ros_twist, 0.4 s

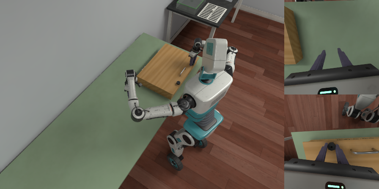R 419 -339 115, 0 0 -100, -9 100 0, 34. L 441 375 211, 0 -1 -100, -40 91 -1, 52. Base. Camera -372 956 1621, 44 -37 -81, -64 -77 0

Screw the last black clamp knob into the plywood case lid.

right_twist: {linear: {x: 0.000, y: 0.001, z: -0.004}, angular: {x: -0.01, y: 0.01, z: -1.39}}
right_gripper: {position: 0.024}
left_twist: {linear: {x: 0.000, y: 0.000, z: 0.000}, angular: {x: 0.00, y: 0.00, z: 0.00}}
left_gripper: {position: 0.052}
cmd_vel: {linear: {x: 0.000, y: 0.000}, angular: {z: 0.000}}
